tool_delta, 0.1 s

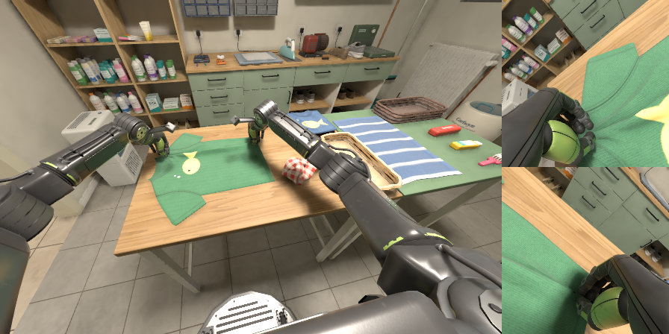R 13 455 609, 1 100 1, -22 0 98, 2, tips 16 43 121, 21 60 124, 4 61 124, -12 60 122, -28 62 109. L -354 455 528, 0 100 1, 21 1 -98, 4, tips 16 -41 121, 21 -59 124, 4 -63 125, -12 -60 122, -27 -62 109. Base. Head -12 45. Camera 470, 0 71 71, 100 0 0

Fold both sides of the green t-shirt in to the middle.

R500500500500500500503t499497501i500500501m500500500r500498500l500498500 L500500500500500500496t501489496i500507498m500505499r500501500l500501500 B500500500
